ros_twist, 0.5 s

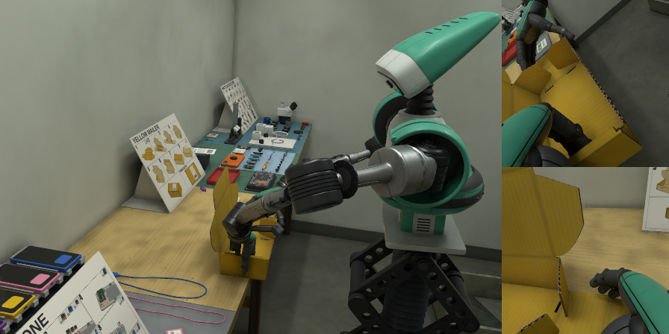R 439 -145 849, -3 67 -74, 100 5 0, 96, tips 15 -23 118, 21 116 119, 4 116 119, -12 117 115, -28 114 95. L 428 115 833, 1 1 -100, -3 100 1, 4, tips 15 -31 124, 23 -50 124, 6 -50 123, -10 -43 53, -22 -42 51. Base. Camera 205 1251 1540, 18 -92 -33, -97 -22 6

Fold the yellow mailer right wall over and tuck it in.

right_twist: {linear: {x: 0.001, y: 0.000, z: 0.001}, angular: {x: 0.00, y: 0.00, z: 0.00}}
right_gripper: {position: 0.096}
right_thumb: {thumb_x: 0.000, thumb_y: 0.000, thumb_z: 0.000}
right_index: {index_x: 0.000, index_y: 0.000, index_z: 0.000}
right_middle: {middle_x: 0.000, middle_y: 0.000, middle_z: 0.000}
right_ring: {ring_x: 0.000, ring_y: 0.000, ring_z: 0.000}
right_little: {little_x: 0.000, little_y: 0.000, little_z: 0.000}
left_twist: {linear: {x: 0.000, y: 0.000, z: -0.011}, angular: {x: 0.00, y: 0.00, z: 0.00}}
left_gripper: {position: 0.000}
left_thumb: {thumb_x: 0.000, thumb_y: 0.000, thumb_z: 0.000}
left_index: {index_x: 0.000, index_y: 0.000, index_z: 0.000}
left_middle: {middle_x: 0.000, middle_y: 0.000, middle_z: 0.000}
left_ring: {ring_x: 0.000, ring_y: 0.000, ring_z: 0.000}
left_little: {little_x: 0.000, little_y: 0.000, little_z: 0.000}
cmd_vel: {linear: {x: 0.000, y: 0.000}, angular: {z: 0.000}}
